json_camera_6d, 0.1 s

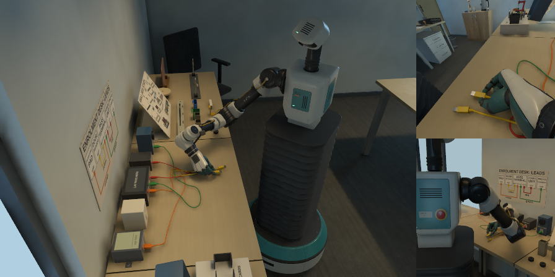R 29 167 1541, 65 55 53, 14 59 -79, 3, tips 16 35 124, 16 60 125, 7 45 63, -10 42 56, -22 42 51. Base. Camera 1048, -1 -82 -58
{"arm": {"position": [0.029, 0.167, 1.541], "rotation": [0.750, -0.586, -0.307, 0.140, 0.595, -0.792], "gripper": 0.003, "thumb": [0.016, 0.035, 0.124], "index": [0.016, 0.060, 0.125], "middle": [0.007, 0.045, 0.063], "ring": [-0.010, 0.042, 0.056], "little": [-0.022, 0.042, 0.051]}, "base": [0.000, 0.000, 0.000]}

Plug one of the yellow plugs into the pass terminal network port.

{"arm": {"position": [0.026, 0.158, 1.531], "rotation": [0.757, -0.522, -0.394, -0.001, 0.602, -0.799], "gripper": 0.000, "thumb": [0.016, 0.040, 0.123], "index": [0.017, 0.054, 0.123], "middle": [0.007, 0.045, 0.063], "ring": [-0.011, 0.044, 0.056], "little": [-0.022, 0.042, 0.051]}, "base": [0.000, 0.000, 0.000]}
